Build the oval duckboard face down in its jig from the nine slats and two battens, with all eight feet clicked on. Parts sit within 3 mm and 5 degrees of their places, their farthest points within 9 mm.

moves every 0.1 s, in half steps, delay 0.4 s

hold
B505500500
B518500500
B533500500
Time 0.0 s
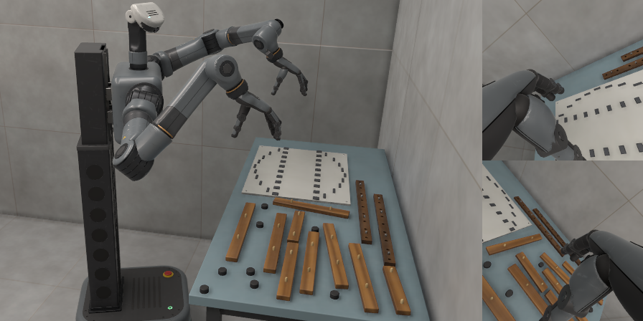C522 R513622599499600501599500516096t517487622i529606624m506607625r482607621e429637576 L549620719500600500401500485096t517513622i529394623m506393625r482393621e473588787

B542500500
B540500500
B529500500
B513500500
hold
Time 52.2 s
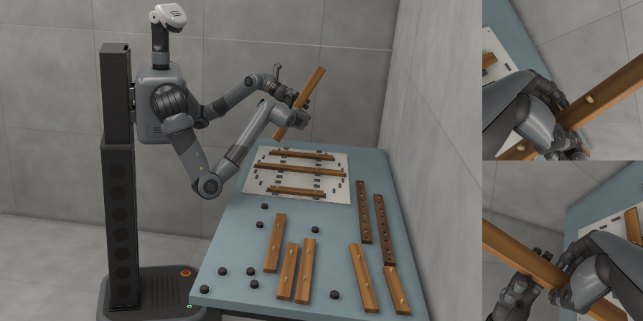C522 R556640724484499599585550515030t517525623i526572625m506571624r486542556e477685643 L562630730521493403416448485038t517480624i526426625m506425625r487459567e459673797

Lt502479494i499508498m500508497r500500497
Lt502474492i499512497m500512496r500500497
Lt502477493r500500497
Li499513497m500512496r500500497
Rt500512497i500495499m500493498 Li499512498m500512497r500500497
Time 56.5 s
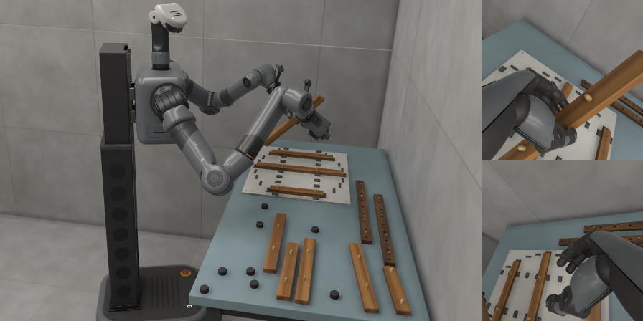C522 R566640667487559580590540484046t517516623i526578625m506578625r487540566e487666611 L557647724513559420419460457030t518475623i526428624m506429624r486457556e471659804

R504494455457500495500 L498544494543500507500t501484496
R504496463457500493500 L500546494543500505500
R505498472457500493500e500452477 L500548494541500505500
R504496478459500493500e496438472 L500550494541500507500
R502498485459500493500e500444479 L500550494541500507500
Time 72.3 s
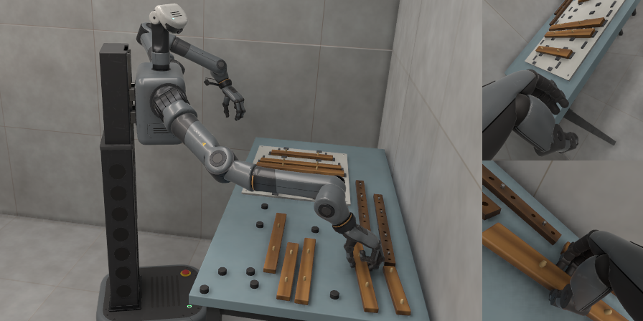C522 R590697551503600500600497493030t517524623i526570624m506570624r487541563e490647598 L497676816500600500419500559040t517482624i526425624m506425625r487460566e401589819

R506492610502476501500t502516496i499491498m500492497
R504494611502476501500i499492498r500501498
R502494612502476499500t501515497m500493498r500501499
R500496612502476499500r500501499
R499494610502476499500
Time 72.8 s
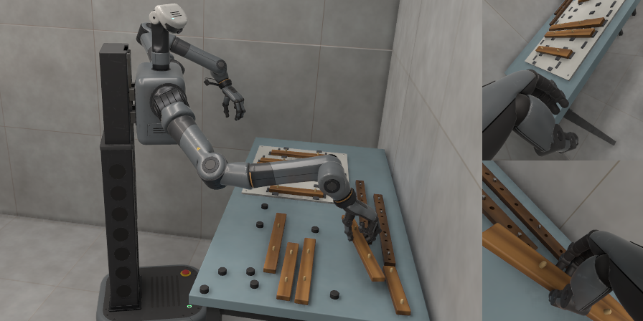C522 R592688574500600502600499510030t516523623i526570625m506570624r487541559e484653597 L497676816500600500419500559040t517482624i526425624m506425625r487460566e401589819

R498492611500476500500
R496494613500476500500
R494494612502476499500
R493494608501476498500
R491494610499476498500t502514497i500493499
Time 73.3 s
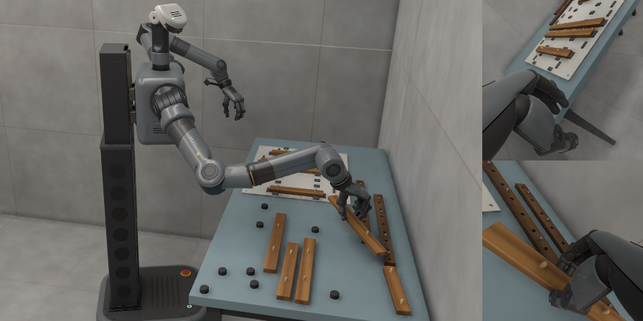C522 R592687605500600504595499532030t516523623i526569624m506570625r486543557e483659601 L497676816500600500419500559040t517482624i526425624m506425625r487460566e401589819

R489494611500476500500
R488494607500478500500
R485496610500476500500
R485496610502476499500t502513497m500494498
R482496609502476499500
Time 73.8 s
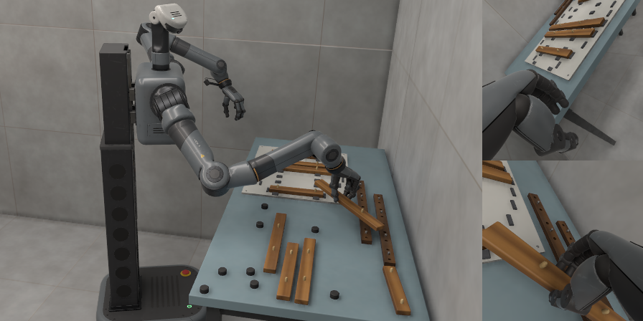C522 R590686635500600503585498553030t516523623i526569624m506570625r486543557e486663606 L497676816500600500419500559040t517482624i526425624m506425625r487460566e401589819

R481494609499476498500
R480494607499478498500
R478496608502478499500
R476496606502476499500
R473496605499476498500
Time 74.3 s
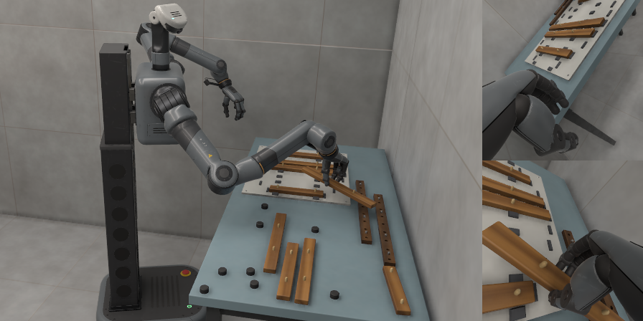C522 R585685666500600504571498570030t517523623i526570625m506570625r486543557e491665614 L497676816500600500419500559040t517482624i526425624m506425625r487460566e401589819

R473496605499476498500
R472494607500476500500
R470494608502478499500
R469496606501478498500
R467496605499476498500
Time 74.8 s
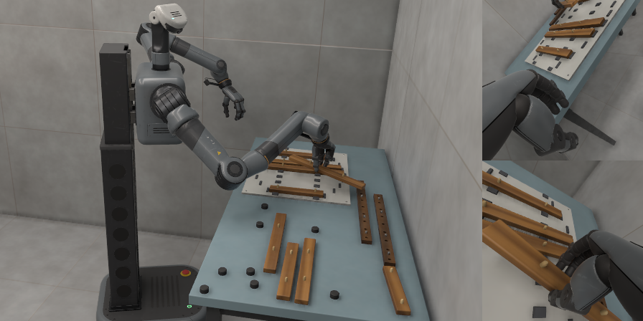C522 R579684695500600503554497584030t517523623i526570625m506570625r486543557e498665625 L497676816500600500419500559040t517482624i526425624m506425625r487460566e401589819

R464498603500476500500
R464502601502478499500
R466516593501480498500
R471532576499484498500
R482536547500490500500
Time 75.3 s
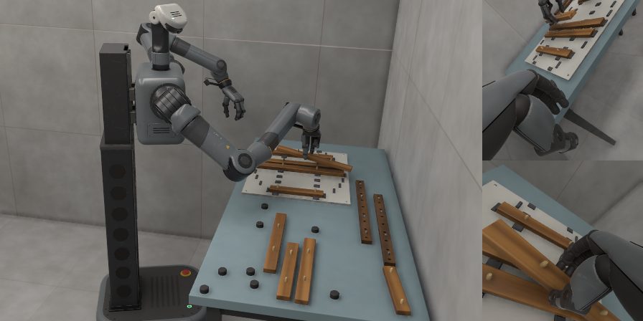C522 R570683724500600503533497594030t517523623i526570625m506570625r486543557e504663640 L497676816500600500419500559040t517482624i526425624m506425625r487460566e401589819

R493530519502496499500
R499516502
hold
hold
hold
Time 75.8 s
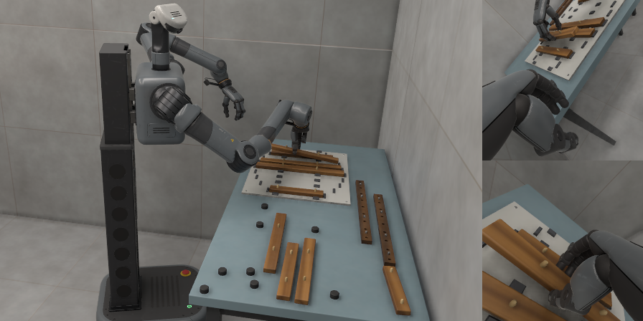C522 R562689746500600503517498598030t517523623i526570625m506570625r486543557e506662653 L497676816500600500419500559040t517482624i526425624m506425625r487460566e401589819

R498502501499498490500
R498504499499498482500
R498504499500500484500t500513497i500493498
R498504501501500487500
R498510501
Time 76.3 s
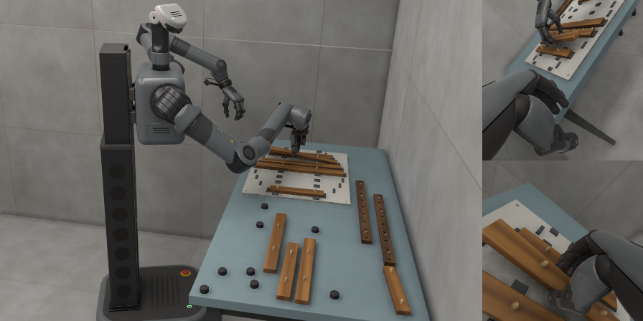C522 R562691747500600503517497598030t517523623i526570625m506570625r486543557e505663653 L497676816500600500419500559040t517482624i526425624m506425625r487460566e401589819

R498516501499500496500
R498516501499500498500t501514497m500493498
R500514500
R499510498
R499508498t501511498i500495499m500495498
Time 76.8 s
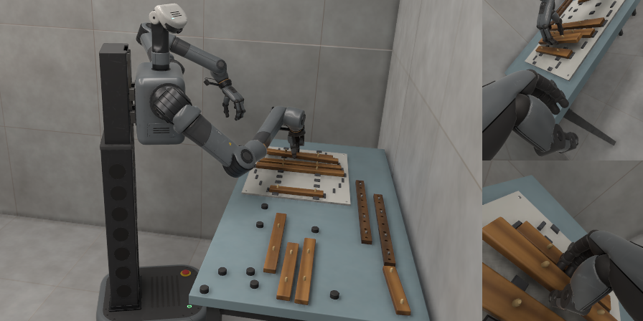C522 R562693747512599504516495599030t516523623i526569624m506570625r486543557e503666651 L497676816500600500419500559040t517482624i526425624m506425625r487460566e401589819

R500506500t500504500i500498500m500498500
R501504502t500499500i500501500m500501500
Rt500499500m500502500
Rt500498500i500502500m500503500
R500504500t500497500i500503500m500504500
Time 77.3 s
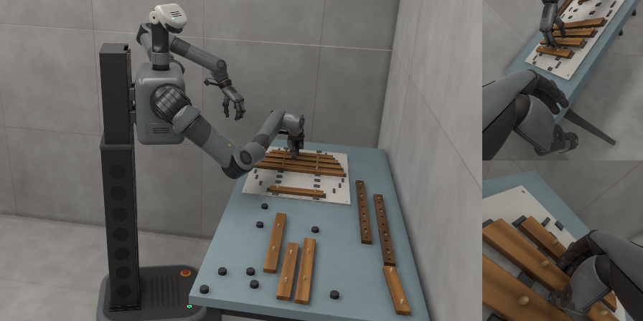C522 R562696747513599503516495599030t516523623i526570624m506570625r486543557e502667651 L497676816500600500419500559040t517482624i526425624m506425625r487460566e401589819

Rt499497500m500506501
Rt499496500i500503500
Rt499495500i500503500m500507501
Rt499494500i500503500m500507501
Ri500504500m500508501
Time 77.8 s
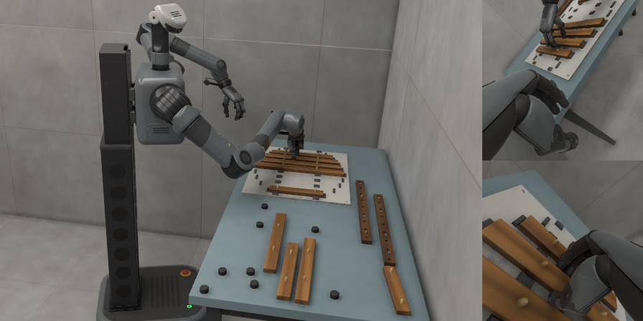C522 R562697747513599503516494599033t516521624i526571624m506570624r486543557e502667651 L497676816500600500419500559040t517482624i526425624m506425625r487460566e401589819

Rt499493500m500509502
R500502500t499492500
R500496500i500504501m500509502
R500488500t499491500m500509502
R500478500t500492500
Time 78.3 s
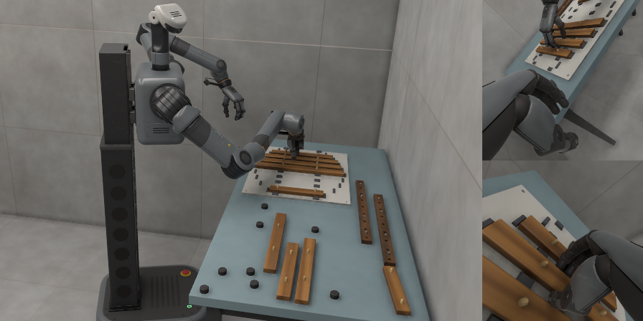C522 R562696747514599504516494599034t516522623i526572624m506571623r486543557e502667651 L497676816500600500419500559040t517482624i526425624m506425625r487460566e401589819

R502468493500502500500t500493500i500502500 L500500500
R510458468501508504500i500499499
R516456437500516506500t501502500m500496499r500499503
R520470409498524509500t501505501i500498500m500494499r500499505
R521488397499528511500t501506501r500499505
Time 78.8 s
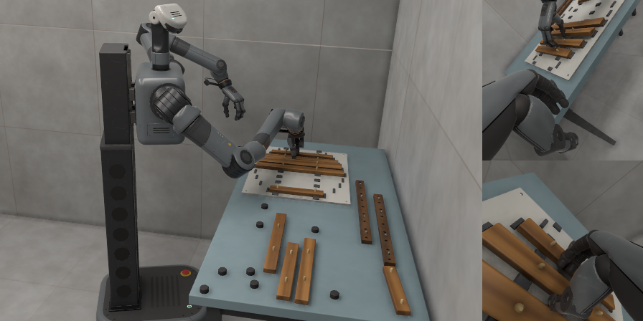C522 R562694747513599503516495599045t515516623i526576625m506578625r486543557e503666651 L497676816500600500419500559040t517482624i526425624m506425625r487460566e401589819

R519498391499528511500r500499506
R518500391498528509500r500499505e471512448
R513502389498530507500r500499504 Le494504502
R509502390499530502500
R504500389500530500500r500500501
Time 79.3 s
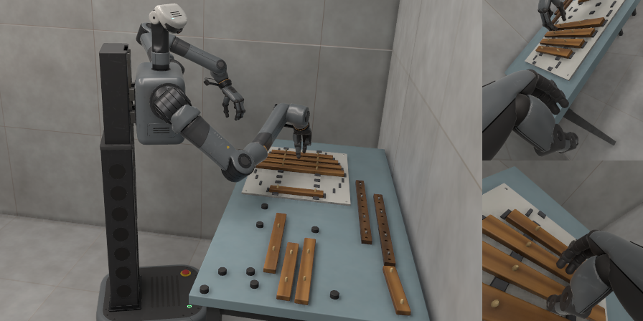C522 R566685729508600501533496594042t516517624i526575624m506576625r487542561e502666640 L497676816500600500419500559040t517482624i526425624m506425625r487460566e401589819

R500500388500532500500
R496500389500532500500
R494500390500530500500
R488500389500530500500
R484500390500532500500
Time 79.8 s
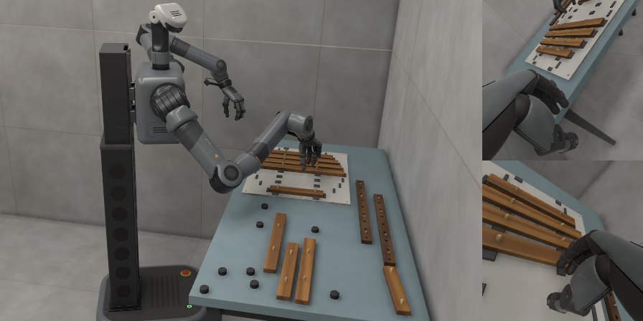C522 R569686698503600500558498582040t516518624i526574625m506575625r487540566e492670624 L497676816500600500419500559040t517482624i526425624m506425625r487460566e401589819

R480500391500532500500
R478500392501530502500
R474500393501530502500
R471500394500532500500
R464502394500532500500e433504481
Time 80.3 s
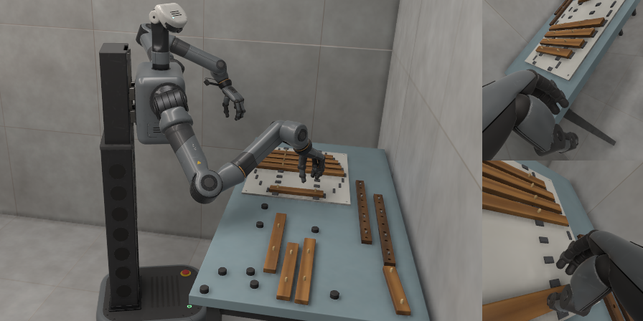C522 R567686668503600500580497561040t516518624i526574625m506575625r487540566e476672610 L497676816500600500419500559040t517482624i526425624m506425625r487460566e401589819

R461500397500530500500e434504487
R457500398500530500500e433502492
R456500400500530500500
R452502401500530500500
R448502402501530502500
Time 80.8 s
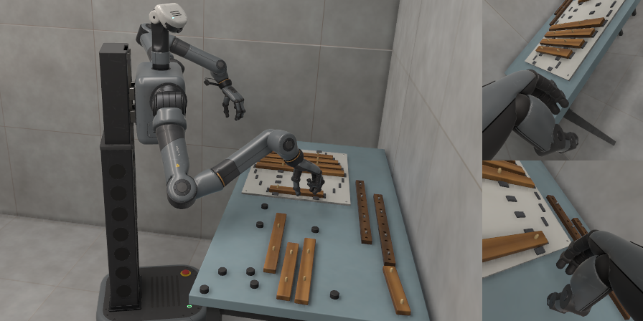C522 R560686638503600501594497534040t516518624i526574625m506575625r487540566e458672601 L497676816500600500419500559040t517482624i526425624m506425625r487460566e401589819

R447500405501530502500
R443502408498528501500
R443510414498526501500
R448518425500524500500
R468526451501516502500
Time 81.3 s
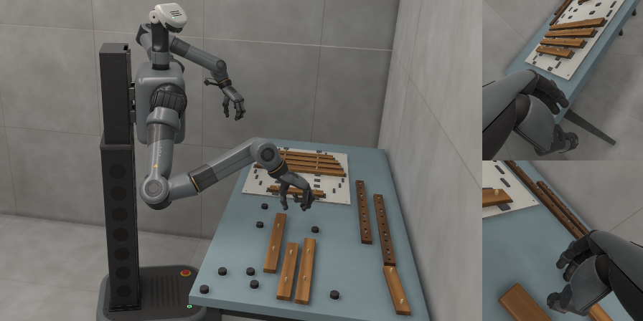C522 R547686610503600501600497506040t516518624i526574625m506575625r487540566e439673600 L497676816500600500419500559040t517482624i526425624m506425625r487460566e401589819

R485528477
R496518493498502501500
hold
R501500502500500500500
hold
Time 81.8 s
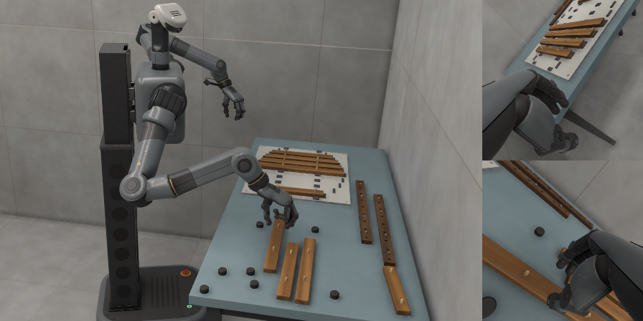C522 R534690589503600501599497483040t516518624i526574625m506575625r487540566e425673604 L497676816500600500419500559040t517482624i526425624m506425625r487460566e401589819

R500502500
R502512499
R502522501
R501526502
R498526501t500504500i500497500m500497500
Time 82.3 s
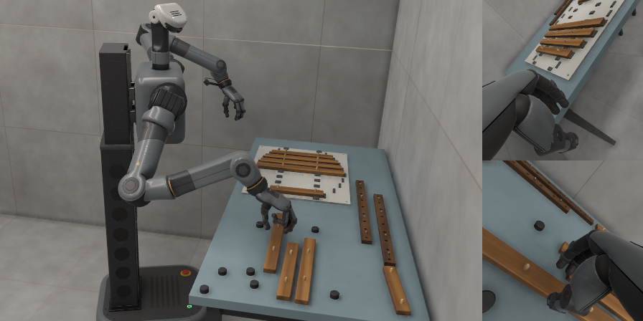C522 R533692588503600500598497482040t516518624i526574625m506575625r487540566e424673604 L497676816500600500419500559040t517482624i526425624m506425625r487460566e401589819

R500522500t500506500i500495500m500495500
R500518500m500495500
Rt500502500i500498500m500498500
Rt501509498i500497499m500497499r500500499
Rt502518495i499493498m500493497r500500497
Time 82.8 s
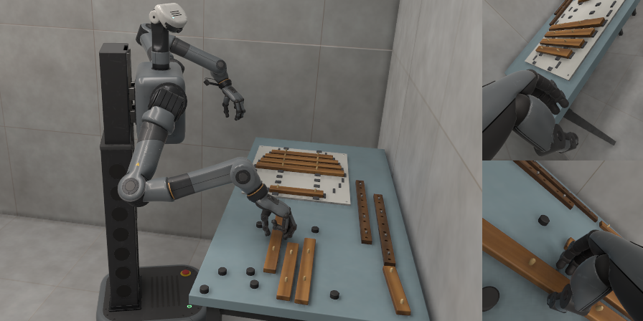C522 R533698589503600500598497482037t516520624i526573625m506574625r487540566e423674606 L497676816500600500419500559040t517482624i526425624m506425625r487460566e401589819

R500500500t502521494i499491498m500491497
R500488500t502518495r500500497
R501472504500496500500t502518495i499489498m500490497r500500497
R506450523500482500500
R511440547502466501500t501517496i499490498r500500497
R518454574502448501500m500491497r500500497
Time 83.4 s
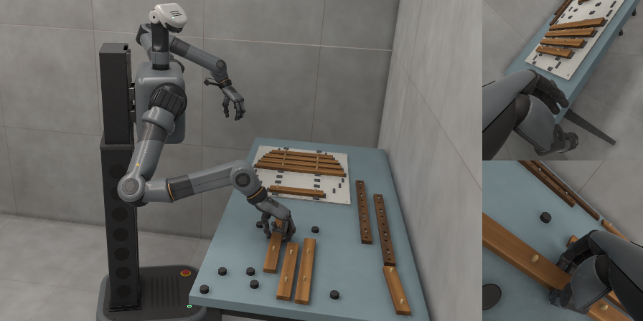C522 R534700589503600500598497482030t517525623i526571624m506571624r487541564e423675607 L497676816500600500419500559040t517482624i526425624m506425625r487460566e401589819

R522472594502436501500t501516496i499491498m500492497
R525486603502432501500r500501498
R525494603502434501500t502515496i499492498r500501498
R525496603502438501500t502515497m500493498
R523496606502442499500t502514497r500501499
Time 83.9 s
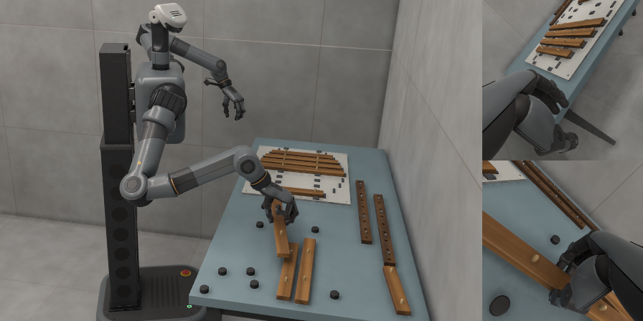C522 R536689598502600502600498507030t516524623i526570625m506571625r487541560e427671601 L497676816500600500419500559040t517482624i526425624m506425625r487460566e401589819

R523496606501448498500t502515497
R523496606501450498500i499493499r500501499e572502505
R525496603501454498500
R525496605501458498500
R523496604501464498500
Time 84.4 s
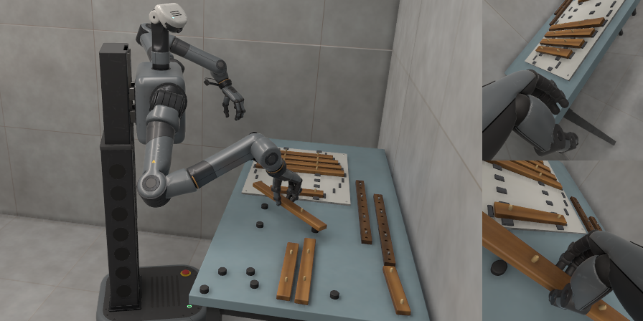C522 R542687627499600504578498562030t516524623i526570624m506571625r487542557e442667595 L497676816500600500419500559040t517482624i526425624m506425625r487460566e401589819

R523494604501466498500t501513497
R523496604501470498500t501512497i500493498m500494498
R525496605501474498500
R525496603500478500500e573506552
R523496606500482500500
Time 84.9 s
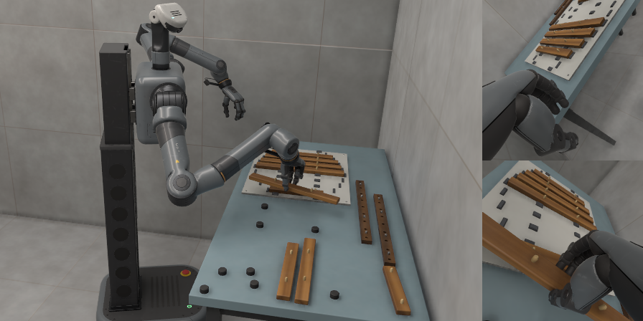C522 R548686655500600504545497589030t516524624i526571625m506571625r486543556e462667597 L497676816500600500419500559040t517482624i526425624m506425625r487460566e401589819

R523498604501486498500t502515497m500493498
R522500602501490498500t502516497i499493499
R520512594502494499500t502516496
R518526580
R511530549501498498500t502514496
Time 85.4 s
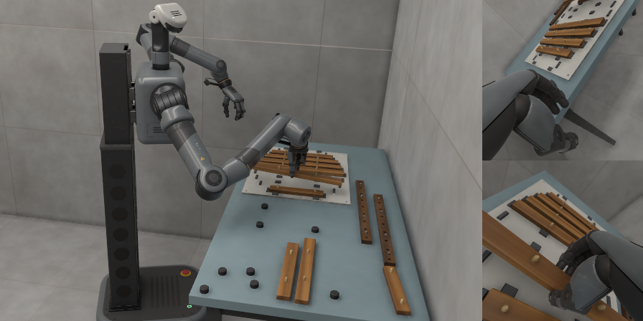C522 R554685684499600503522497597031t516523623i526570624m506571625r486543556e484667610 L497676816500600500419500559040t517482624i526425624m506425625r487460566e401589819

R503528520
R501516504t502513497
hold
hold
hold
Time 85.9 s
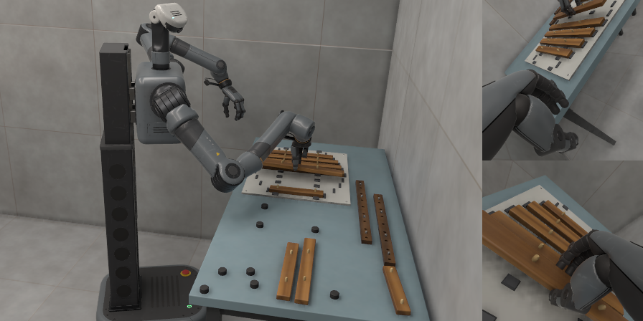C522 R559690707499600503516497599030t516524623i526571625m506571625r486543556e494667624 L497676816500600500419500559040t517482624i526425624m506425625r487460566e401589819

R498502499500500494500
R495506497501500489500
R495510497
R498512499
R500516500
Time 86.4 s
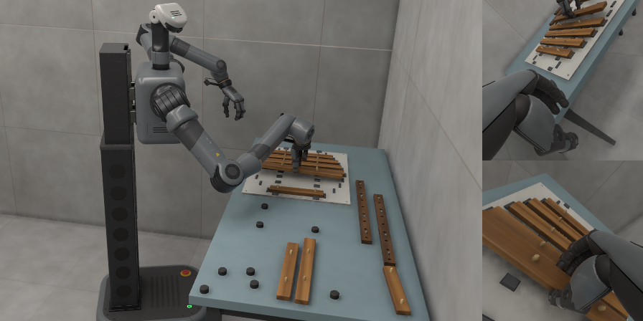C522 R559692708500600504516496599030t517524623i526571625m506571625r486543556e494668624 L497676816500600500419500559040t517482624i526425624m506425625r487460566e401589819

R502514499
R500510500
R500508500t500511498i500494499m500495498
Rt500504500i500498500m500498500
R499506502t500499500i500501500m500501500
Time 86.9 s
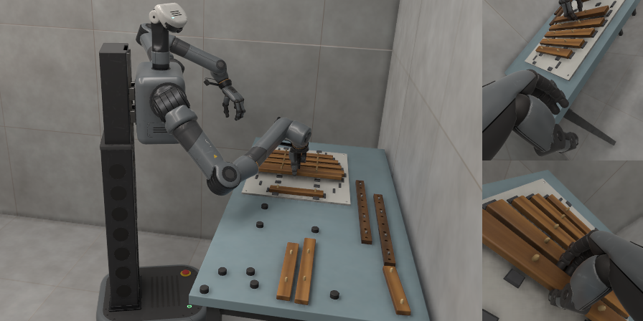C522 R559695707505600504516495599030t517524623i526571625m506571625r486543556e491670623 L497676816500600500419500559040t517482624i526425624m506425625r487460566e401589819

Ri500502500m500502500
Rt500499499i500503500m500504500
R500506500t500499500i500503500m500505501
Rt500498500i500503500m500506501
R501504502m500507501
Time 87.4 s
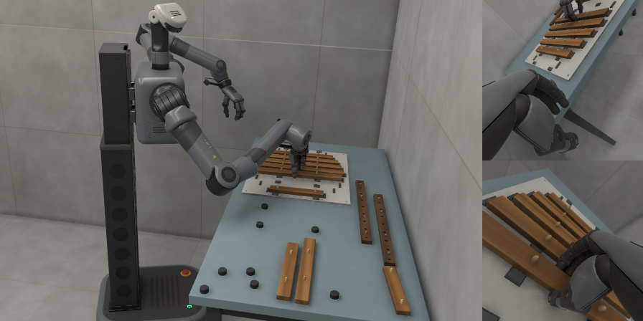C522 R559697707505600505516494599032t517522624i526571625m506570625r486543556e491670623 L497676816500600500419500559040t517482624i526425624m506425625r487460566e401589819

R501492502m500508501
R501474502500500500500m500508502
R501450502m500506501
R500434500m500500501r500499503
R498442499m500497499r500498506
R499462498r500497507
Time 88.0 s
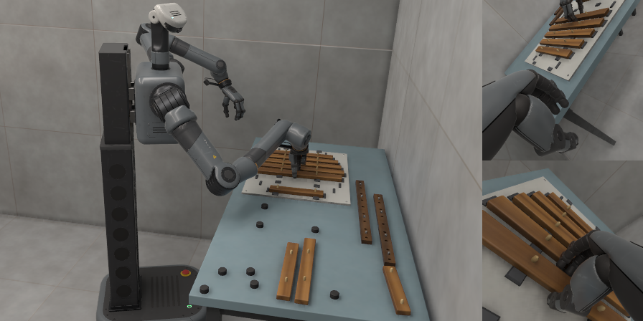C522 R559696707505600505516494599038t517519624i526575625m506573624r486543556e491670623 L497676816500600500419500559040t517482624i526425624m506425625r487460566e401589819

R500482500r500499506
Rm500499500r500500505
hold
hold
B500500497
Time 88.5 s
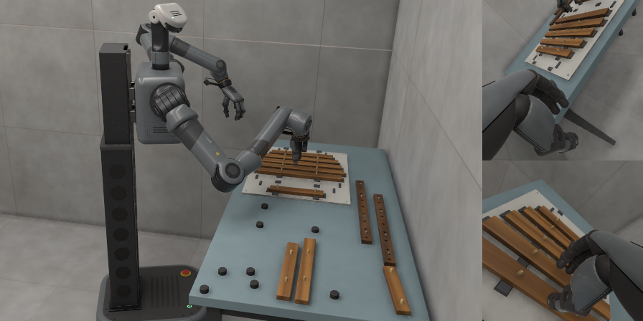C522 R559683707506600505516494599040t516519624i526575625m506576625r487540561e495666623 L497676816500600500419500559040t517482624i526425624m506425625r487460566e401589819

B501500489
B503500476
R501500498 B505500462
R503502495 L503500497 B506500451
L503500497 B507500442
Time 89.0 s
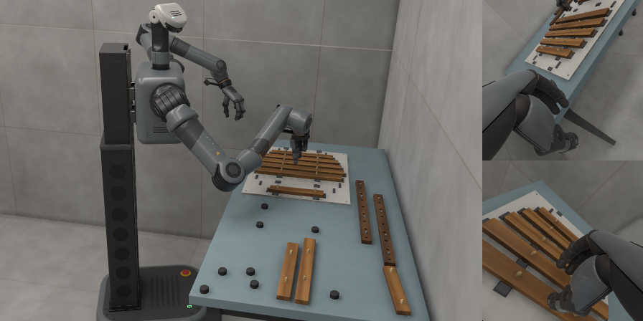C522 R559682707505600505516494599040t516519624i526575625m506575625r487540566e495666623 L497676816500600500419500559040t517482624i526425624m506425625r487460566e401589819

L501500498 B508500435
R499498498 B509499429
B509499425
R499500498 L501498498 B509499423
B509499423
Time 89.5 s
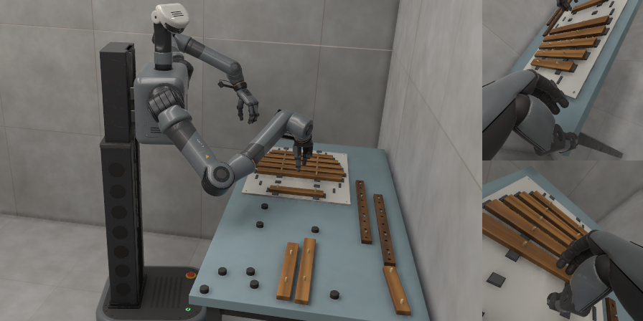C522 R561682687506600504530494595040t516519624i526575625m506575625r487541566e485666613 L516676803500600500429500570040t517482624i526425624m506425625r487460566e421589821

B509499426
B509499431
B508499437
B507499444
L499500502 B506500453
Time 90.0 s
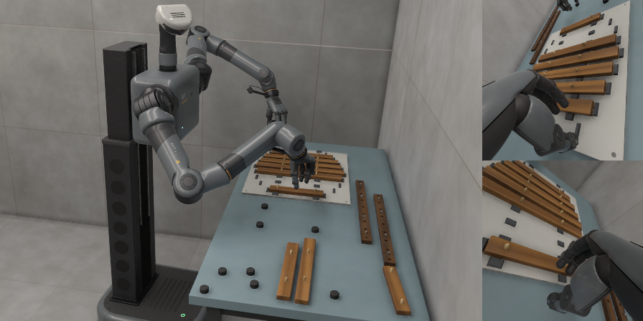C522 R556682647507600502556494583040t516519624i526575625m506575625r487541566e462666598 L546676772500600500451500587040t517482624i526425624m506425625r487460566e460589815

B504500465
R501500502 L499500502 B503500478
R501498504 B501500490
R501498504 L499500504 B502500502
B505500516
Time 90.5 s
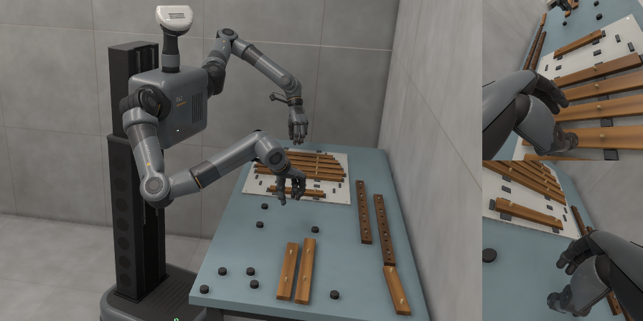C522 R544682617507600501573494568040t516519624i526575625m506575625r487541566e441666590 L563676741500600500472500596040t517482624i526425624m506425625r487460566e489589803

B509500532
R504502501 L502502501 B513500547
R505502503 B516501558
R503500503 B519501566
R501500504 L499500502 B521501571
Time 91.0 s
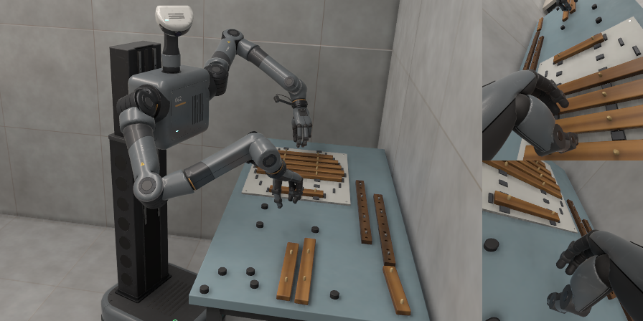C522 R543682614507600500575494566040t516519624i526575625m506575625r487541566e440666589 L565676737500600500475500597040t517482624i526425624m506425625r487460566e493589801

B522501573
B522502575
B520502572
B518501564
B516501553
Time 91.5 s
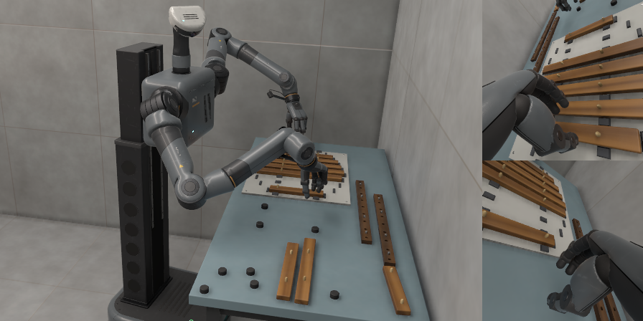C522 R567682636507600502559494580040t516519624i526575625m506575625r487541566e472666590 L562676761500600500455500589040t517482624i526425624m506425625r487460566e478589808

B513501543
R499500496 B509501530
L501498498 B505500514
R499498496
hold
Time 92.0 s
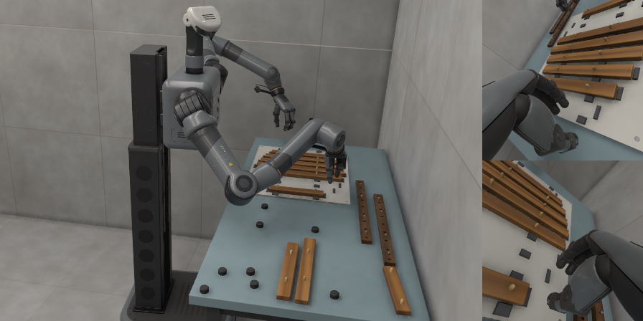C522 R588682668506600503537495593040t516519624i526575625m506575625r487541566e507666600 L552676788500600500434500575040t517482624i526425624m506425625r487460566e459589811

L499500498
hold
hold
hold
hold
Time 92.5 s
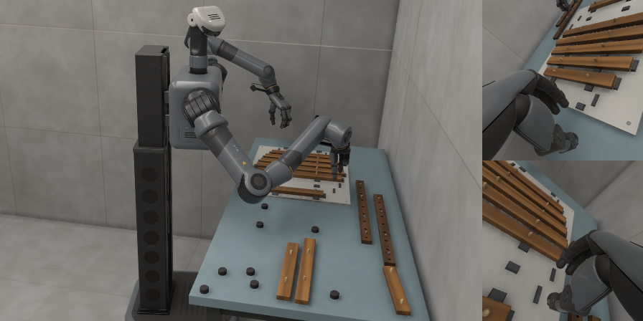C522 R592682676506600504532494595040t516519624i526575625m506575625r487541566e515666603 L549676793500600500430500571040t517482624i526425624m506425625r487460566e455589812

R500500485500504500500 L512496505500494500500
R502500468498508501500 L526490511500486500500
R507502442499514502500 L548482524500472500500
R510502418499522504500 L563476534502458499500
R510504402499526504500 L561476539502450499500
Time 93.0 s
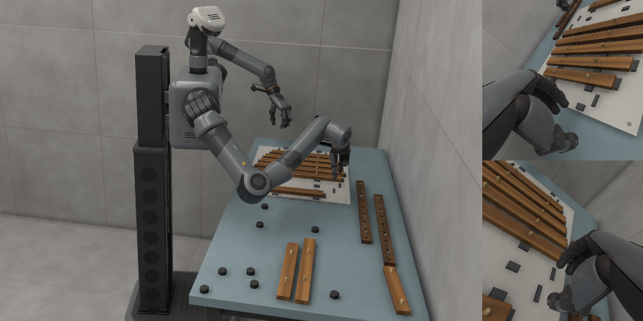C522 R592682675506600504532494595040t516519624i526575625m506575625r487541566e515666603 L549676793500600500430500571040t517482624i526425624m506425625r487460566e455589812

R510504395497528503500 L551476540500446500500
R512502393497528503500 L536478540499446498500
R512502393499528502500 L525482539501448498500
R512502393500528500500 L518484534501450498500
R512504393500528500500 L511484532502450499500
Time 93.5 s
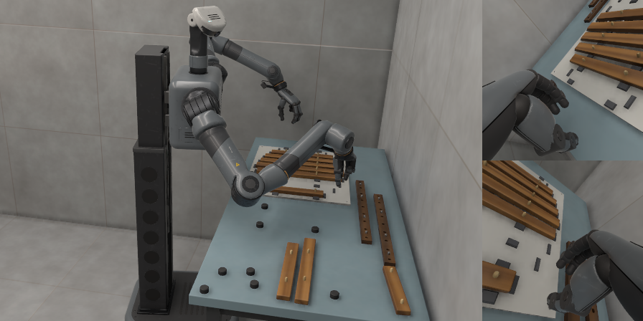C522 R594683658504600502547496588040t516519624i526575625m506575625r487541566e509666596 L562671800499600500412499547040t517482624i526425624m506425625r487460566e460588813

R512504393500530500500 L505486532502448499500
R510504393500530500500 L499488534499448498500
R510504393500528500500 L495490535499446498500
R510504395500528500500 L491490536500442500500e494504502
R512504393500528500500 L485490537500436500500
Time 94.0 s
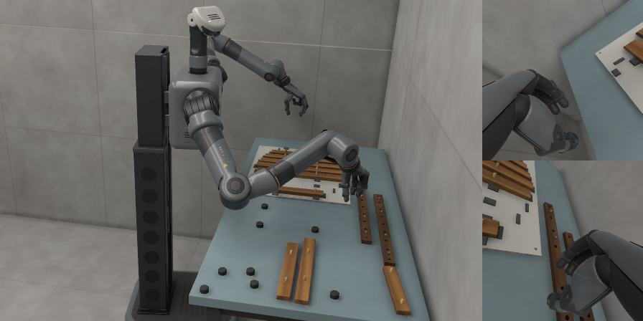C522 R598684628503600501569498573040t516519624i526575625m506575625r487541566e500663587 L569666810500600500400500500040t517482624i526425624m506425625r487460566e461585811

R512504393500528500500 L480488539500434500500
R512504393500528500500 L472490543502430499500
R512504393500528500500 L470490542502430499500
R512504395499528498500 L467492538500432500500
R510506395499528498500 L468496534501438502500
